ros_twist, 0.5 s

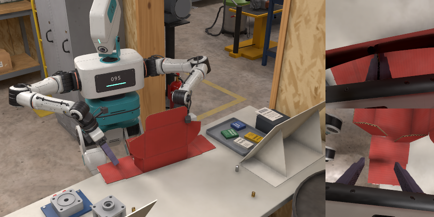R 514 -144 869, 10 39 -92, 99 7 13, 85. L 556 168 836, 9 -1 -100, 3 -100 1, 2. Base. Camera 1782 -432 1812, -81 34 -49, 39 92 -2

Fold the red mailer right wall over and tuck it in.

right_twist: {linear: {x: -0.081, y: -0.175, z: -0.041}, angular: {x: 0.32, y: 0.14, z: 0.04}}
right_gripper: {position: 0.085}
left_twist: {linear: {x: 0.000, y: 0.000, z: 0.000}, angular: {x: 0.00, y: 0.00, z: 0.00}}
left_gripper: {position: 0.000}
cmd_vel: {linear: {x: 0.000, y: 0.000}, angular: {z: 0.000}}
